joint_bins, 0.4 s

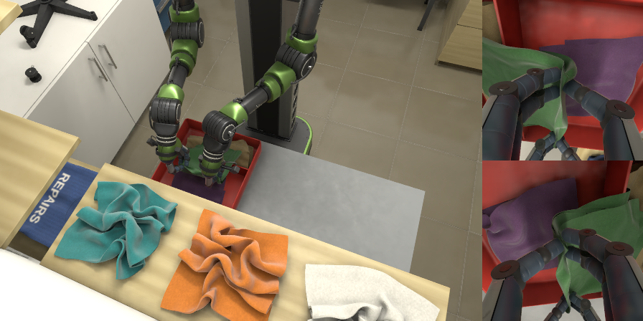R joints -16 7 93 -6 -63 -161, 548 -78 116, -6 10 -99, -100 0 6, 0, tips 0 -7 143, 12 7 145, -12 8 145. L joints -20 9 91 -8 -63 -157, 548 46 116, -6 -10 -99, 100 -1 -6, 0, tips 0 7 143, 12 -9 145, -12 -9 145. Torso joints 748. Base. Camera 973 399 1183, -42 -24 -88, -38 92 -8

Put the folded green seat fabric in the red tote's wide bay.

128 130 122 127 135 128 0 128 128 128 128 128 128 128 128 128 129 130 122 129 136 128 0 128 128 128 128 128 128 128 128 128 128 128 128 128
